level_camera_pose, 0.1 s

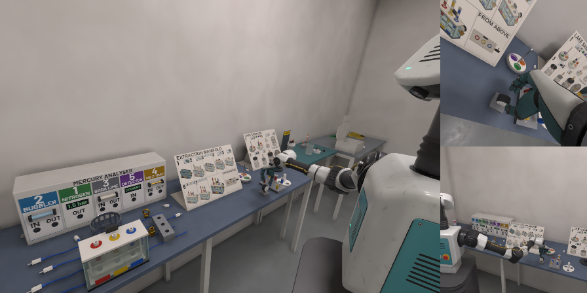R 330 583 1107, -1 100 -1, -55 0 84, 34, tips 15 22 124, 23 71 126, 7 72 125, -10 40 66, -21 39 60. Base. Camera 685, 2 33 95, 100 -7 0
R582646527499600499445500584034t500500500i500500500m500500500r500500500l500500500 B500500500

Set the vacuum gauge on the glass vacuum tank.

R582646527500600499446500584034
